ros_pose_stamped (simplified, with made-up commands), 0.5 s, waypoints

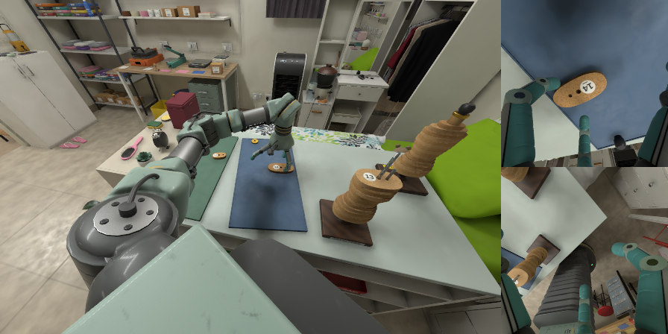R 572 -259 349, 0 0 -100, -70 -71 0, 131, tips 0 -112 126, 47 27 146, -47 27 146. L 544 321 54, 1 -2 -100, -64 77 -2, 124, tips 0 112 126, 43 -25 147, -42 -24 147. Base. Head 43 45. Camera 86 56 542, 51 48 -71, 68 -73 0
right_pose: {position: {x: 0.5719, y: -0.2592, z: 0.3491}, orientation: {x: -0.925, y: 0.381, z: 0.001, w: 0.001}}
right_gripper: {position: 0.1307}
right_thumb: {thumb_x: 0.0000, thumb_y: -0.1116, thumb_z: 0.1261}
right_index: {index_x: 0.0469, index_y: 0.0271, index_z: 0.1464}
right_middle: {middle_x: -0.0469, middle_y: 0.0271, middle_z: 0.1465}
left_pose: {position: {x: 0.5443, y: 0.3210, z: 0.0538}, orientation: {x: -0.338, y: 0.941, z: -0.009, w: 0.003}}
left_gripper: {position: 0.1241}
left_thumb: {thumb_x: 0.0000, thumb_y: 0.1119, thumb_z: 0.1261}
left_index: {index_x: 0.0428, index_y: -0.0248, index_z: 0.1465}
left_middle: {middle_x: -0.0422, middle_y: -0.0245, middle_z: 0.1466}
base: {forward: 0.0000, left: 0.0000, turn_left: 0.000}
head: {pan: 0.751, tilt: 0.785}

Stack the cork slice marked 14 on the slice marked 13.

right_pose: {position: {x: 0.5721, y: -0.2590, z: 0.3489}, orientation: {x: -0.925, y: 0.381, z: 0.001, w: 0.001}}
right_thumb: {thumb_x: 0.0000, thumb_y: -0.1111, thumb_z: 0.1264}
right_index: {index_x: 0.0470, index_y: 0.0272, index_z: 0.1463}
right_middle: {middle_x: -0.0467, middle_y: 0.0269, middle_z: 0.1463}
left_pose: {position: {x: 0.5444, y: 0.3214, z: 0.0247}, orientation: {x: -0.342, y: 0.940, z: -0.007, w: 0.004}}
left_gripper: {position: 0.1235}
left_thumb: {thumb_x: 0.0000, thumb_y: 0.1118, thumb_z: 0.1261}
left_index: {index_x: 0.0424, index_y: -0.0247, index_z: 0.1465}
left_middle: {middle_x: -0.0418, middle_y: -0.0240, middle_z: 0.1466}
